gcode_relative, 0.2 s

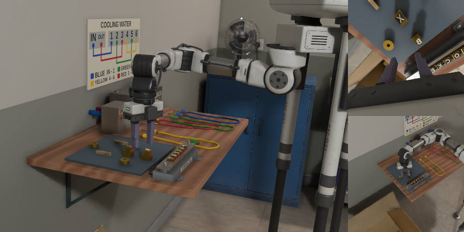R 715 128 81, -1 1 -100, -86 -51 0, 42. Base. Camera 847 1292 470, -18 -95 -25, -98 17 6

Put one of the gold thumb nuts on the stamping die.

G91 G1 X28.6 Y0.0 Z-3.3 A0.0 B-0.1 C16.1 S41.9
